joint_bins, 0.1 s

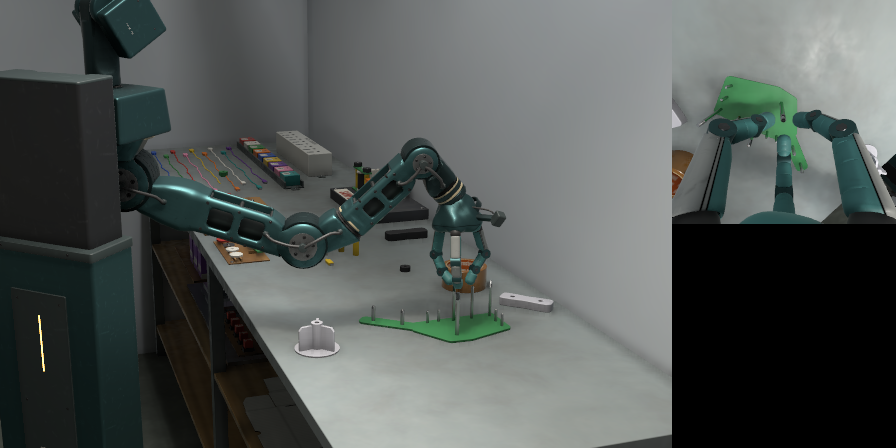R joints 64 64 70 6 -93 162, 340 -556 918, -9 -9 -99, -69 73 0, 25, tips 0 -21 152, 18 10 152, -18 10 152. Torso joints 477. Base. Camera -1364 -1112 1526, 87 41 -27, 43 -90 0

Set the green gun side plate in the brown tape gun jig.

128 128 128 128 128 128 43 128 128 128 128 128 128 128 128 128 129 128 128 128
